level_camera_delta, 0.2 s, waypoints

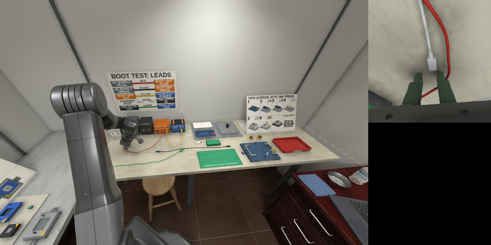R -397 645 588, -39 91 11, -28 0 -96, 22. Base. Camera 666, 0 60 80, 100 0 0

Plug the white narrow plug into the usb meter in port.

R504502492500503500501
